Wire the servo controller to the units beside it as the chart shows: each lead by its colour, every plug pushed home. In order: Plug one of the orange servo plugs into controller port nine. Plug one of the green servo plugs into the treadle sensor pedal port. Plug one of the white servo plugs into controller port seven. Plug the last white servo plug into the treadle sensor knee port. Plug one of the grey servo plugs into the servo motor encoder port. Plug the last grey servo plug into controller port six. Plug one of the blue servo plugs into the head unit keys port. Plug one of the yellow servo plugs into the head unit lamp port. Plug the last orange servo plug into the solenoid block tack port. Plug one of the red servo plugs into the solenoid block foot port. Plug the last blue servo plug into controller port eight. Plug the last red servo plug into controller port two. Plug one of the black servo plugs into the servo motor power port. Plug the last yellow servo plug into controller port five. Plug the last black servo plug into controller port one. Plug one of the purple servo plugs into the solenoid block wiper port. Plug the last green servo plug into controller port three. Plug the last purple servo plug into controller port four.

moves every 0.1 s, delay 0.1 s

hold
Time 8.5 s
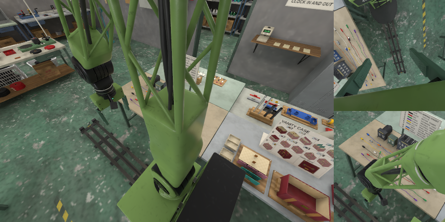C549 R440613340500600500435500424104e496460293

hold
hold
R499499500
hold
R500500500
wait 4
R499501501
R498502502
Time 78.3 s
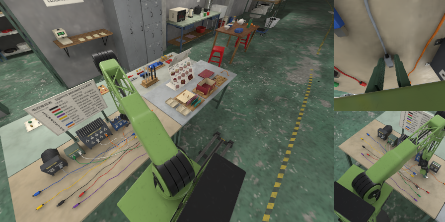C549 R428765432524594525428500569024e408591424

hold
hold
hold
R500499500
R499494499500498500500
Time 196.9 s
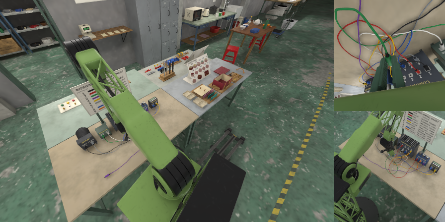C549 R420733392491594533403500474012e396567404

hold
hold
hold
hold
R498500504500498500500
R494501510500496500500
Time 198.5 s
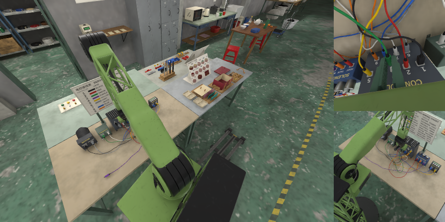C549 R398740425478594526424500435012e409565413

hold
R499500501
hold
R500500500
hold
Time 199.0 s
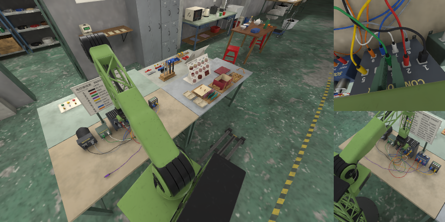C549 R396741428477594525425500433012e409566414

hold
hold
R500500501
R499500502
R498500503
R497500504
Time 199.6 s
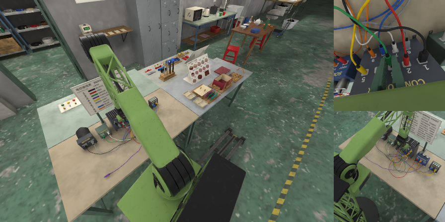C549 R395741428477594525425500433012e409566414

R497500504
R497500503
R497500504
R496500504
R496500505
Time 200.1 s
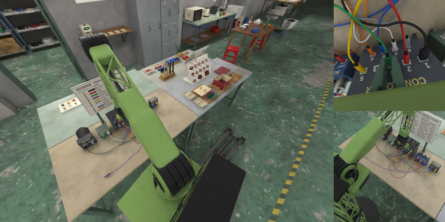C549 R394741430478594525425500433012e408566414

R495500506
R494500507
R493501508
hold
R495500506
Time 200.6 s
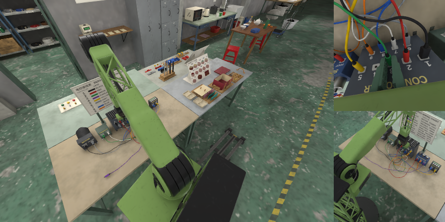C549 R393741431478595524425500433012e408566414

hold
hold
R498500503
R500500500502500502511
hold
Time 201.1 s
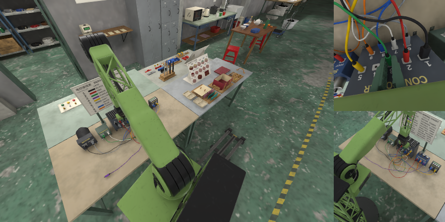C549 R393741431478595524425500433012e408565414

hold
R500500500500500500500
R501500499
R502495498
R503489496
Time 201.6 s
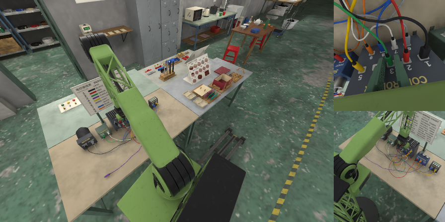C549 R393741430477594525425500433024e409566414

R504480489500498500500
R504474479500495500500
R500478462500488500500
R495485447500482500500
R492492439500479500500
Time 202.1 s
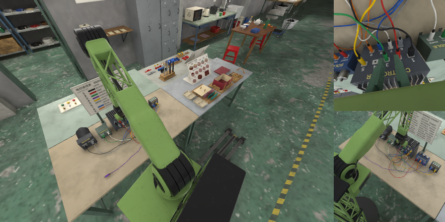C549 R394730418474594522435500424023e407555406

R492496438500478500500
R492499437500478500500
R492501437499478500500
R492503436499478500500
R493506437499478500500
